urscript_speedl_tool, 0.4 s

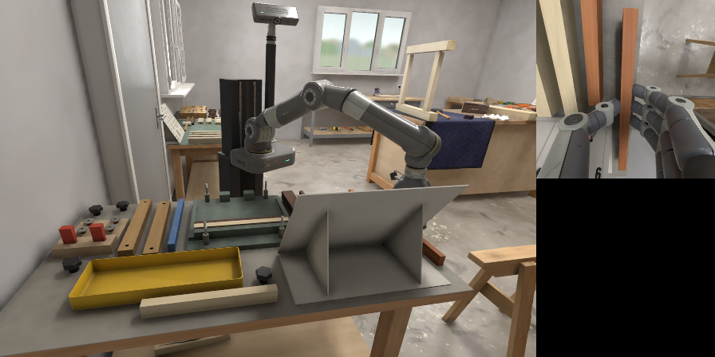R 469 474 800, 5 100 1, 98 -5 19, 12, tips 0 -19 175, 30 17 178, 0 17 178, -30 17 178. Base. Camera 1353, 1 37 93, 100 -3 0

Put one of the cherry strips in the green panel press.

speedl(in_tool([-0.001, 0.032, -0.194, 0.00, 0.00, 0.00]), a=5)
rq_move(255)
set_thumb([0.000, 0.004, -0.003])
set_index([0.000, -0.007, -0.003])
set_middle([0.000, -0.003, 0.000])
set_ring([0.000, -0.003, -0.003])
set_base([0.000, 0.000, 0.000])
